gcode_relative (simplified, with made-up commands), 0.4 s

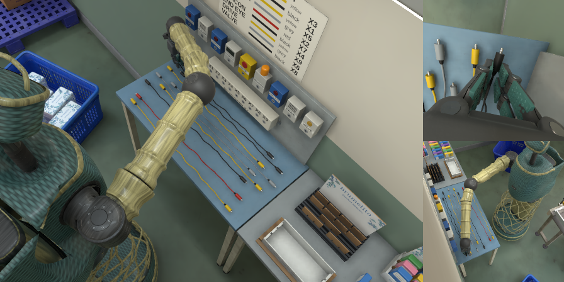R 902 174 902, 4 -1 -100, 92 -39 4, 13. Base. Camera -39 -597 2272, 43 24 -87, 58 -81 6

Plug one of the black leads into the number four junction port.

G91 G1 X-49.2 Y-12.9 Z73.8 A0.9 B-0.2 C-29.1 S0.5
